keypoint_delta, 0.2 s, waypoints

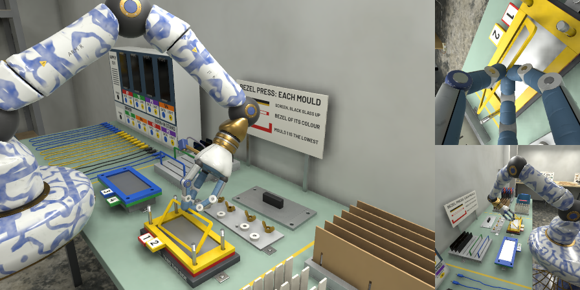R -71 384 638, -51 72 -47, 57 69 44, 0, tips 0 -10 146, 5 4 146, -6 4 146. Base. Camera 473, -1 35 94, 100 2 0

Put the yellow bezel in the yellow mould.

R499504494491495504499506511t500515491i481488486m517489487 B500500500
